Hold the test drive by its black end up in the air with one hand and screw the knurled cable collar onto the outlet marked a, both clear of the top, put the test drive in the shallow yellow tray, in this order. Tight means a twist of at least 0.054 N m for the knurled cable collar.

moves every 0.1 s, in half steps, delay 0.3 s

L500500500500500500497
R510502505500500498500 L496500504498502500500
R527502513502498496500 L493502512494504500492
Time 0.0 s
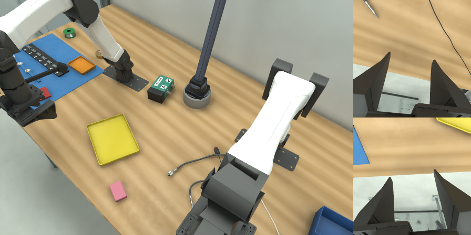C550 R404652381502600503583500445075 L528654299501600503583500445075

R554506527504496494500 L482504529484506503500
R584512539505494490500 L467504548476512507490
R609516550507494486500 L452506567469516512500
R625518555509494485500 L444512579465518516489
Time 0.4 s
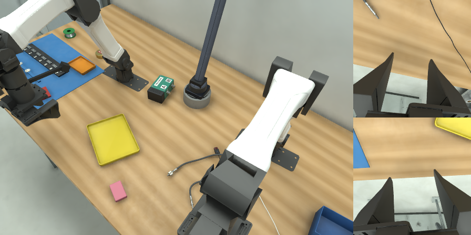C550 R408653383504600504584499445075 L527654301501600500582499443064

R631518559511494487500 L443516587465518518500
R627520559515494487500 L445516587467516522489
R623522559517496489500 L447518587471514526500
R628520561518496493500 L447520587476514529496
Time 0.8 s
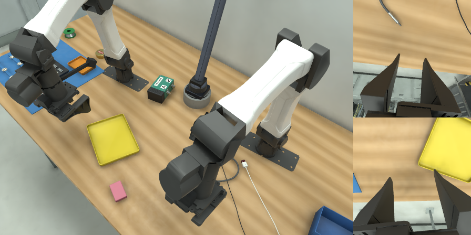C550 R430656393513599510586494449075 L517656314490597479575493435043

R630518563520494495500 L450530581480514529500
R621516559520494497500 L458540572483512527497
R607516554520496499500 L467544560487508523500
R597512551518496499500 L476540545491506519500
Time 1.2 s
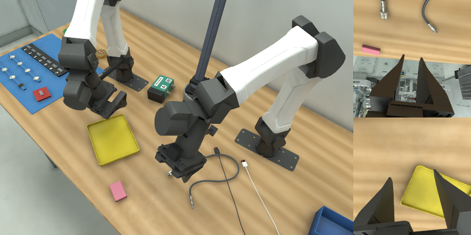C550 R456661404519596522588493452075 L505660331468587463569495428028

R574508540516496501500 L484530529495504512500
R550506527512498501500 L489520517496502508500
R529506516 L494512508498502504500
hold
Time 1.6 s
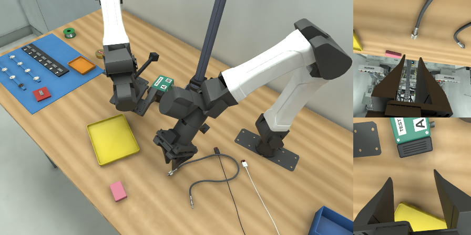C550 R476663414520592534589497455075 L499668342453579459565499424025

hold
hold
R502508508506500496500 L504516498500498500500
R503514518510498493500 L508526496500496500500
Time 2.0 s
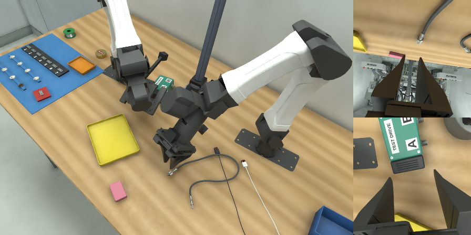C550 R481664417519591538590500456075 L497670344450577459564500423025

R505526522510498493500 L510534497
R507534520506500496500 L508532496500496498500
R507538516 L504528494
R507536516 L502524496
R507530514 L502522498
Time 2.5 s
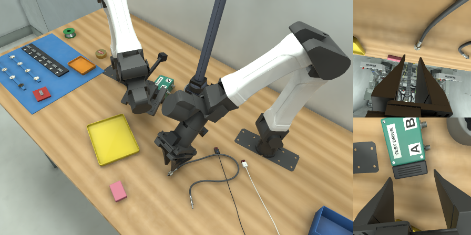C550 R482666420521588542590499457075 L498674343451577458565500424025

R505522510 L502520500
R502514506 L500514498
R502506504
hold
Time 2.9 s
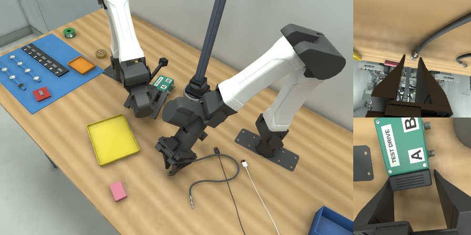C550 R483673422522588543590499456075 L499678343452577458566500425025

hold
R500500502502500500460 L502506498500500500475
R502500502502500500460
R502500502502500500460
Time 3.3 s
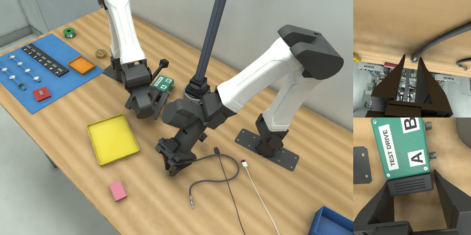C550 R483675423522588542590499456075 L498679343452577458566500425025

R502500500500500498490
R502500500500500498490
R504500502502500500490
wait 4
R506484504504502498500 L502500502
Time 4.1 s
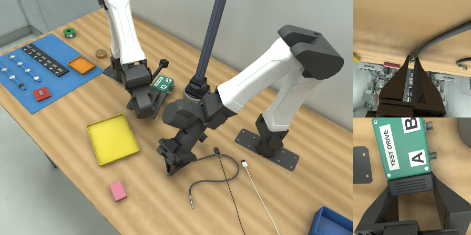C550 R483675423521588543590499457060 L499680343452576457566500425012

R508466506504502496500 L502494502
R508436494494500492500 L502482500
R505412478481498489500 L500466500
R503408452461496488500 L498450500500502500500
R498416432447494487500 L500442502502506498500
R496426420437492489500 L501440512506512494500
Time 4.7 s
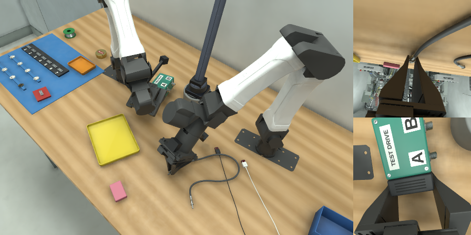C550 R483667419523591535591493459060 L499677343453577458566499425012

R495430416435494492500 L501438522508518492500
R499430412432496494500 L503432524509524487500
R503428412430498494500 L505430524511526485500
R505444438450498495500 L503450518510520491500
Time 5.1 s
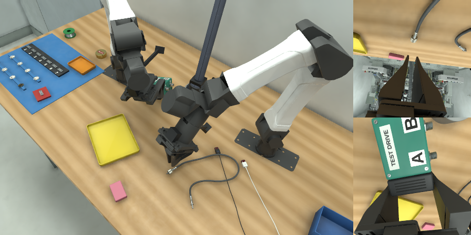C550 R482656405526597501592476469060 L500667345453580463561499421006

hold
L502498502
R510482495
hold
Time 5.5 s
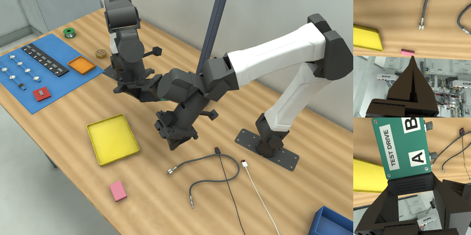C550 R481647391526590466592466481060 L500656348454585474549500413000

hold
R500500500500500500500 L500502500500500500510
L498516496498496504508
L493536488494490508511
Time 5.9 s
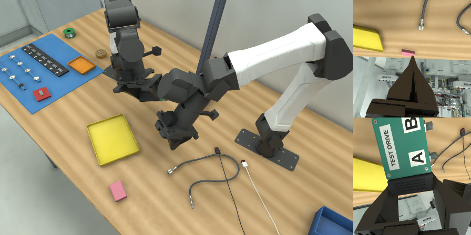C550 R481647391526591467592467481060 L500656349454585475549500413000

L491562480491484513500
L491572474489482515512
L493564480491484513500
L495544488494490508500
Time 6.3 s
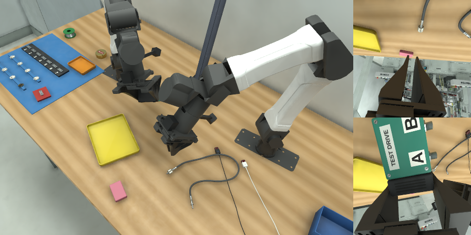C550 R480649392523592469593470480060 L499663347451582469554500416019

L498524492496494504500
hold
hold
hold
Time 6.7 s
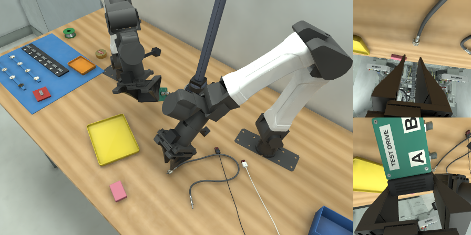C550 R480649392523592469593470480060 L498672344449577462560500420024

L504518498500498500500
L506530498500496500500
L506534500500496498500
L502528498
L500524498
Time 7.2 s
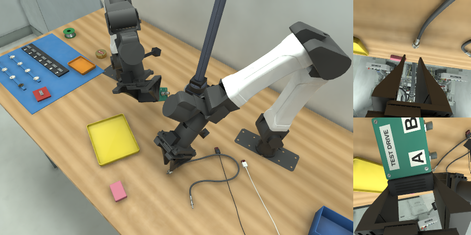C550 R480649392523592469593470480060 L498674343448576461561500421024

L502522498
L504514498500498500500
hold
hold
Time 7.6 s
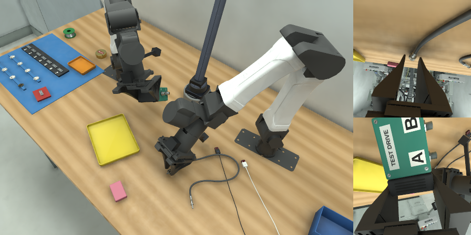C550 R480649392523592469593470480060 L498679343450577460562500422024

L504506500500500498476
hold
hold
hold
hold
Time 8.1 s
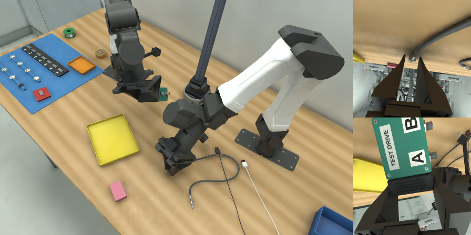C550 R480649392523592469593470480060 L498680343449576460562500422016

hold
R509480479484500493500 L504496500
R508472464470500494500 L504480500
R509458443448500495500 L500454500502502498500
R506444426434500494500 L496428500502506498500
R505434416423502492500 L501408510506516494500
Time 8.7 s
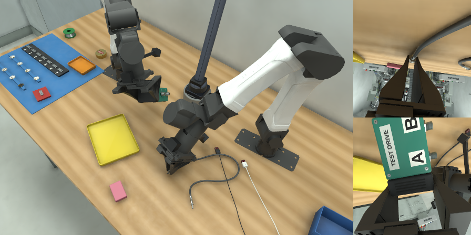C550 R480648390523590463593468482060 L499679343450577460562499422011

R505430410421504492500 L509400522511526485500
R501426408419506492500 L514398531515534481500
R499418406417508493500 L514398535517538481500
R497408406415510491500 L514398537519538483500
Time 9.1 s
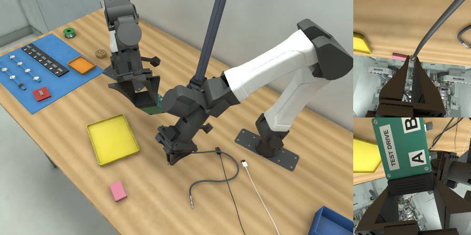C550 R479643379523571433593464493060 L499665345451580466556499417011

R495400408413512489500 L512402535519534485500
R497394414413512487500 L502418530517530487500
R496392426419514486500 L489436523514524491500
R495398442433512486500 L473458512512518493500
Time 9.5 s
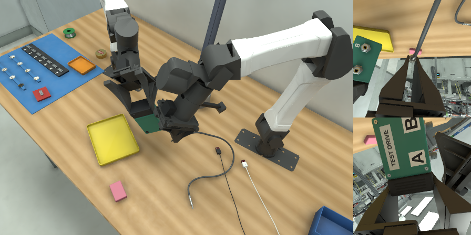C550 R477637364519536409593463504060 L502645352457589488533504406011

R494406462447508487500 L462472502508512498500
R501416480459502488500 L466484498506508500500
L476488497504504500500
R502426492
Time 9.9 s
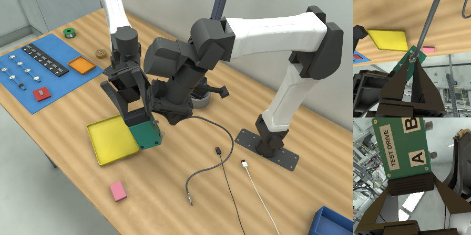C550 R476631352511503401592462509060 L499634356462592503519511402011

hold
hold
hold
hold
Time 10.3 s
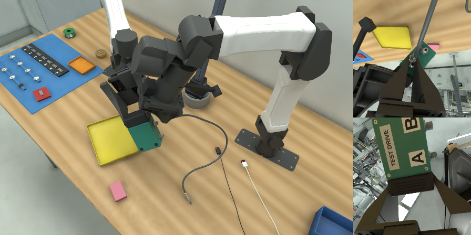C550 R476630351511499401592462511060 L495632356462592506516513402011

L498494494502502492500
L495492490503504486500
L491494490503504488500
L492500494504502492500
L494500496
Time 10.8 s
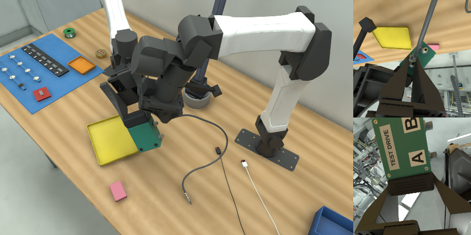C550 R476630351511499401592462511060 L495632355466594506516513402011

hold
hold
hold
L494502500
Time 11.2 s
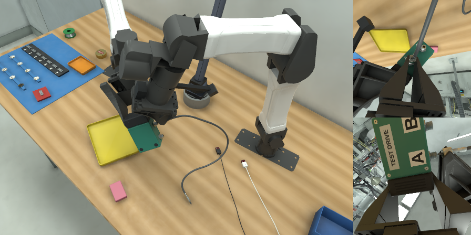C550 R476630351511499401592462511060 L494632354471595508516513402011

L490506499
L488506497
L484506499
hold
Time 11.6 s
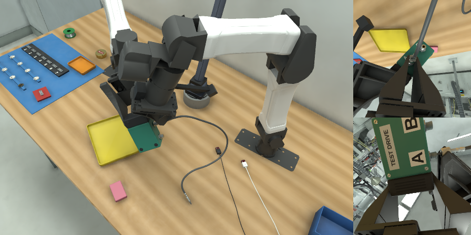C550 R476630351511499401592462510060 L493632354471595508516513402011

hold
hold
hold
L492506498
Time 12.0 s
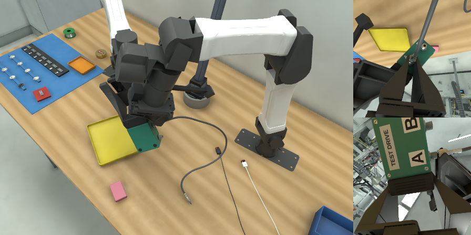C550 R475630351511500401592463510060 L492632354471595509516514402011

L488506499
L488506499
L488506499
L488508499
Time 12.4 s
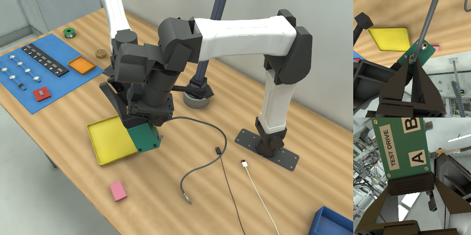C550 R475630351510500401592463510060 L491633354470595509515514402011

hold
hold
hold
L490506499500500502520
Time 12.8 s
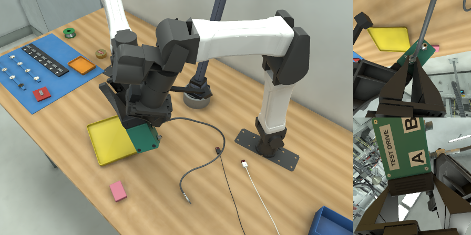C550 R475631351510500401592463509060 L491633354471595509516514402011

hold
hold
hold
hold
hold
